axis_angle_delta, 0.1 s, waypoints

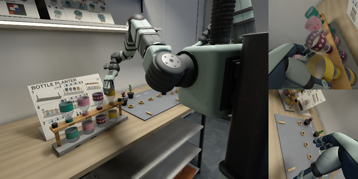R 389 -237 1132, 1 0 -100, 65 76 1, 81, tips 13 -10 103, 18 89 104, 3 90 105, -11 90 102. L 463 302 1001, 0 0 -100, 73 -68 0, 65, tips 12 0 105, 20 -78 105, 5 -78 105, -8 -34 55. Base. Camera -284 471 1218, 88 -38 -28, -41 -91 -5

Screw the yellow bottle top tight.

right position: 0.0 0.0 0.0; rotation: -0.85 0.51 0.10 0.1
left position: 0.0 -0.1 0.1; rotation: -0.09 0.02 1.00 5.9; gripper: 6.6; thumb: 0.0 0.0 0.0; index: 0.0 0.0 0.0; middle: 0.0 0.0 0.0; ring: 0.0 0.0 0.0
base: 0.0 0.0 0.0
